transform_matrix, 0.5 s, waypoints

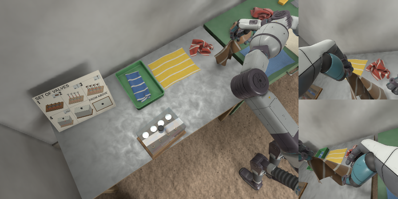R 834 -168 198, -15 89 -44, 98 7 -18, 37, tips 21 29 154, 30 86 155, 6 87 155. L 843 -57 305, 25 18 -95, -76 -57 -30, 0, tips 19 -51 153, 31 -59 154, 6 -62 154. Base. Camera 415 822 1268, 37 -20 -91, -58 -81 -6
right matrix: 0.128 0.981 -0.146 0.834 0.460 0.072 0.885 -0.168 0.879 -0.181 -0.442 0.198; gripper: 0.037; thumb: 0.021 0.029 0.154; index: 0.030 0.086 0.155; middle: 0.006 0.087 0.155
left matrix: 0.595 -0.765 0.247 0.843 -0.803 -0.568 0.178 -0.057 0.004 -0.304 -0.953 0.305; gripper: 0.000; thumb: 0.019 -0.051 0.153; index: 0.031 -0.059 0.154; middle: 0.006 -0.062 0.154
base: 0.000 0.000 0.000

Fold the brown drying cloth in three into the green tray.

right matrix: 0.301 0.954 -0.006 0.805 0.349 -0.104 0.931 -0.155 0.887 -0.282 -0.365 0.224; thumb: 0.021 0.030 0.153; index: 0.030 0.087 0.155; middle: 0.006 0.087 0.154
left matrix: 0.595 -0.764 0.247 0.843 -0.803 -0.568 0.179 -0.057 0.004 -0.305 -0.952 0.305; thumb: 0.025 -0.079 0.140; index: 0.028 -0.041 0.145; middle: 0.007 -0.052 0.149
